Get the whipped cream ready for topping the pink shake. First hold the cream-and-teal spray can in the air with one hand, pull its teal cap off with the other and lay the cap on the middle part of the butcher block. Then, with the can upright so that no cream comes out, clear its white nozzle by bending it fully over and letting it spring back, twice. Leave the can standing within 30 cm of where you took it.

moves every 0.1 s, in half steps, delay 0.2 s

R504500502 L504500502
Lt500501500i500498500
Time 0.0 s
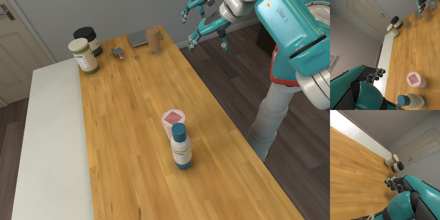C551 R515592414500600500407500536063t510492581i514569582m503570583r492570580l481569568e564562451 L518575349500600500593500464063t510508581i514431582m503430583r492430580l481431568e563568308

Lt500505498i500493497m500496498r500498499
L506498501t500511494i500488493m500490494r500493496l500496498
Lt499514491i500483488m500488492r500487492l499492494
Lt500512491i500489492m500489493r500487491l498488490
Li500492493m500491494r500492494l498489489
Li500495495m500494496r500494495
Li500496495l500496495
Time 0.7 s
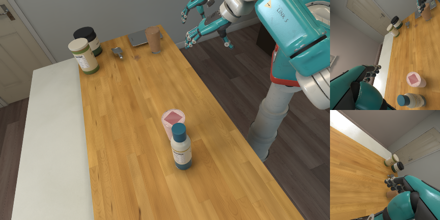C551 R515592414500600500407500536063t510492581i514569582m503570583r492570580l481569568e564562451 L518575349500600500593500464063t509522573i514416574m503418575r492418573l481424562e563568308

Lt499500499i500497496l500498497
R504498500 L503502499
R504500495496498500500 L502506496504498502500t500500499
R505504489490494502500 L503512490510494503500
R503510479484490501500 L502520487516492503500
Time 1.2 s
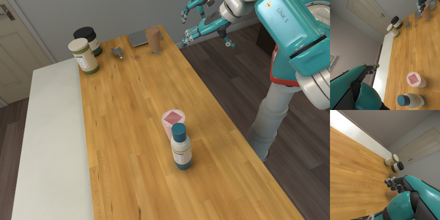C551 R515592414500600500407500536063t510492581i514569582m503570583r492570580l481569568e564562451 L518575349500600500593500464063t509524570i514413572m502412571r492412568l480417554e563568308

R501516471478486500500 L501530485522490506500e445620527
R500520464470484501500 L499540479529486505500e460622536
R501522461468482502500 L499546475533482505500e491610531
R504524460469480500500 L502546474533480505500e511594528
R502524459469480500500 L502544472532480507500e526580524
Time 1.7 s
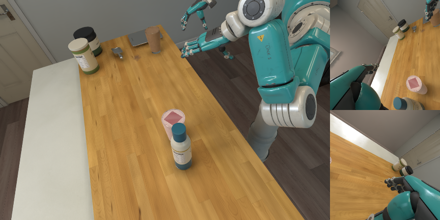C551 R514595407500599484404505526063t510492581i514569582m503570583r492570580l481569568e563567452 L516581346496599516596509472063t510525569i514412571m502412571r492412568l479417554e553592312

R502524459466482501500 L502544472532482507500e533572523
R500524458466482501500 L500544473532482507500e540564522
R500524458468480502500 L499544475532482507500e545558522
R499524457469480500500 L499544475532482507500e547552523
R499524457467482499500 L499546475532482507500i500499498e544548528
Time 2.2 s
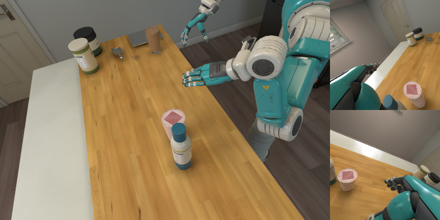C551 R514601395505590456401509507063t510492581i514569582m503570583r492570580l481569568e561576453 L515593339486589544598519493063t510525569i514412571m502412571r492412568l479417554e560613318

R500524458466482501500 L499546475534482508500i500499498e536544535
R500526458468480502500 L499544475534482508500i500499498e528540543
R501526456469480500500 L499546475532484507500i500499498
R500526455469480500500 L499546475532484507500
R500522460469482500500 L501546476532482507500
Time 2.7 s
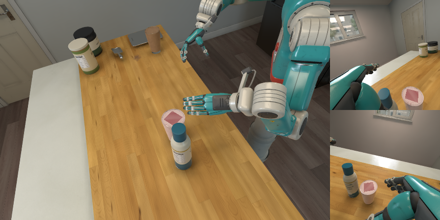C551 R513607383514574434401507487063t510492581i514569582m503570583r492570580l481569568e560588450 L514605332472571565596523516063t510525569i513412571m502412571r492412568l479417554e571625327

R501520465472486502500 L501546476532482507500
R502516472479488501500 L500546478532482507500
R502510481486492502500 L500546478532482507500
R504504491491496500500 L498546477533482505500
L498546477533482505500
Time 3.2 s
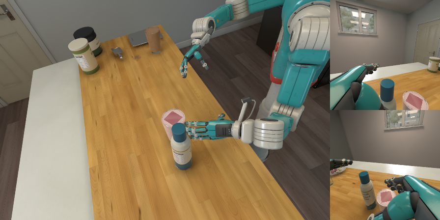C551 R512613372525555420404501471063t510492581i514569582m503570583r492570580l481569568e560600441 L512618325456545578590520539063t510525569i513412571m502412571r492412568l479417554e576633339

L500546478532482507500
R504498502 L500546478532482507500i501499498
L499546479532484507500i501499498
L496548480530484506500i500499498
L492554489526484506500i500498497
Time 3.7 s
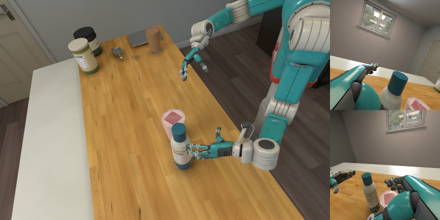C551 R511614371526552419405500470063t510492581i514569582m503570583r492570580l481569568e560601440 L511630319442518579581509558063t510525569i514412571m502412571r492412568l479417554e575634345

L485562504522488504500i500498497
L481566517514492503500i500498497
L477564524506496501500
L479554525
L486538520500500500500
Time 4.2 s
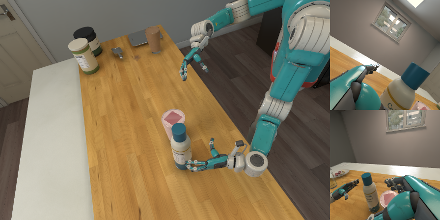C551 R511614371526553419405500470063t510492581i514569582m503570583r492570580l481569568e560601440 L506645319433501574574500567063t510525569i514413572m502412571r492412568l479417554e570634348

L494522513
hold
hold
hold
Li500499498
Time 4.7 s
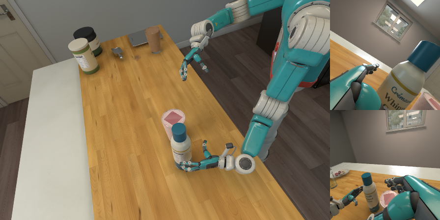C551 R511614371526553419405500470063t510492581i514569582m503570583r492570580l481569568e560601440 L503653322433500574574500567063t510525569i514412571m502412571r492412568l479417554e568633348

Li500499498
R508498502 L505496503
R510498503
hold
hold
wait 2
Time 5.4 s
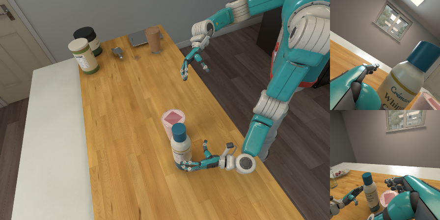C551 R512614371526553419405500470063t510492581i514569582m503570583r492570580l481569568e560601441 L503652322433501574574500567063t510525569i513413571m502412571r492412568l479417554e568633348

hold
L496496509
L487496518i501499498
L474498530i501499498
L467500540i500499498
L472498535i500498497
L481496524i500498497
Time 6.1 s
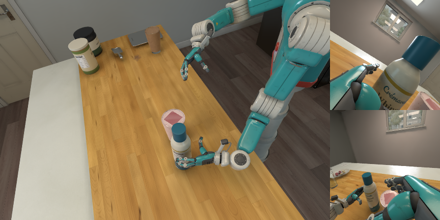C551 R512614371526553419405500470063t510492581i514569582m503570583r492570580l481569568e560601441 L499652327433500574574500567063t510525569i514413572m502412571r492412568l479417554e567633350

L492498512i500498497
L499498506i500498497
Li500498496
hold
Li500500498
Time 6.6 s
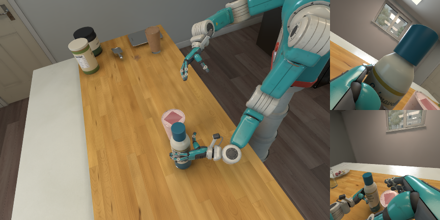C551 R512614371526553419405500470063t510492581i514569582m503570583r492570580l481569568e560601441 L495652331433500574574500567063t510525569i514411571m502412571r492412568l479417554e564633353

Lt500496505i500507505m500506504r500505504l501503504
Li500507506
Lm500505504r500505504
Lt500498501i500504503m500505503r500505504l501503503
Li500504503m500505503r500505503l501503504
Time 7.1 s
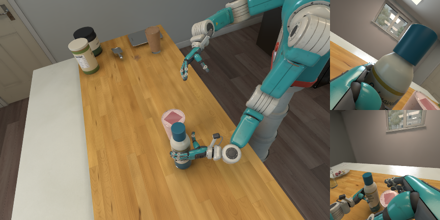C551 R512614371526553419405500470063t510492581i514569582m503570583r492570580l481569568e560601441 L495652331433500574574500567063t510521574i514417573m503417575r492416572l480419557e564633353

Lt500498501i500504503m500505503r500505503l501503503
Lt500497502i500505503m500504503r500505503l500504504
Lt500497503i500499500m500504503r500504503l500504504
Lt500496502m500505503r500504503l500504504
Lt500496502m500505503r500505503l500499499
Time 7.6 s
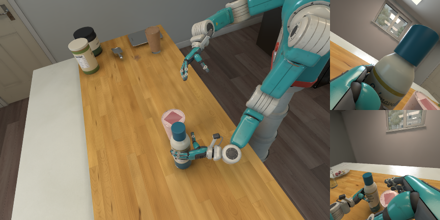C551 R512614371526553419405500470063t510492581i514569582m503570583r492570580l481569568e560601441 L495652331433500574574500567063t510517576i514422577m503425580r492424577l481425563e564633353

Lt500496502i500500499m500506502r500506502
Lt500497502m500501500r500506501l500498498
Lt500497501r500501500
Lt500496502r500498500
Lt500495502i500499499
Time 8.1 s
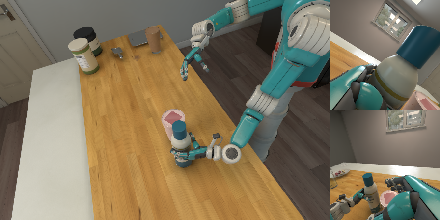C551 R512614371526552419405500470063t510492581i514569582m503570583r492570580l481569568e560601441 L495652331433501574574500567063t510512579i514420575m503429582r492430580l481424562e564633353

hold
Lt500495502
Lt500497501i500498499
hold
Lt500495501i500501501m500502500l500501501
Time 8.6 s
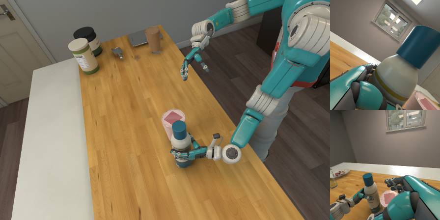C551 R512614371526553419405500470063t510492581i514569582m503570583r492570580l481569568e560601441 L495652331433500574574500567063t510507582i514419574m503428582r492428580l481424562e564633353

Lt501477502i500509505m500507501r500502500
Lt502458495i499518506m500513501r500503501l500502502
Lt504450486i499523505m500518500r500506501l500502502
Lt502455486i500519503m500522500r501513503
Ll500506504
Lm501523500
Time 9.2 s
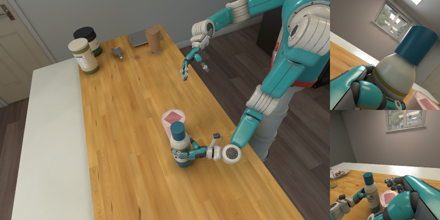C551 R512614371526553419405500470063t510492581i514569582m503570583r492570580l481569568e560601441 L495652331433500574574500567059t511496583i513427578m502428582r491427579l481426564e564633353

L504492502t500455486r501511502l500504502
L504484502t500454485r501509502l501501500
L504468502t500454485l501499499
L504450502
L505446503e498500517
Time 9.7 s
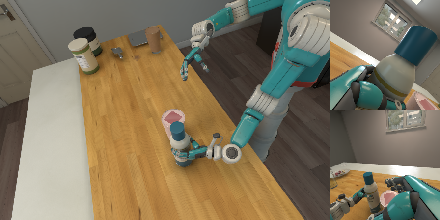C551 R512614371526553419405500470063t510492581i514569582m503570583r492570580l481569568e560601441 L495651331433501574574500567059t511497583i513428578m502429582r491428580l481430566e565633353

L505458503r502511502
L504472502
L502484501
Li501517503r501513502l499500500
hold
